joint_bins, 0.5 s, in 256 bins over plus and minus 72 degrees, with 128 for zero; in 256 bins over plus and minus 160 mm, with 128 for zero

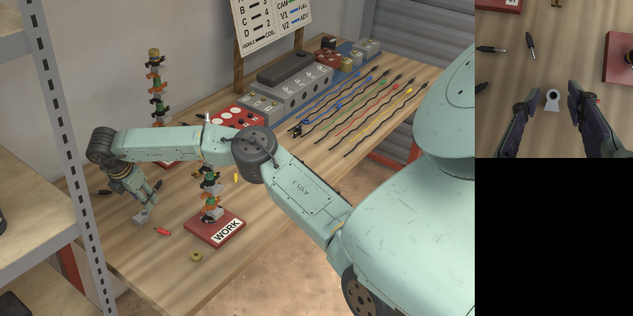R joints 10 99 -110 53 -91 89 114, 906 90 796, 12 -35 -93, -95 -31 0, 45. Torso joints 613. Base. Camera -7 503 1674, 62 -50 -61, -63 -78 0

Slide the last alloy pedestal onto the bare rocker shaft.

125 125 127 123 128 129 131 95 128 128 128 128
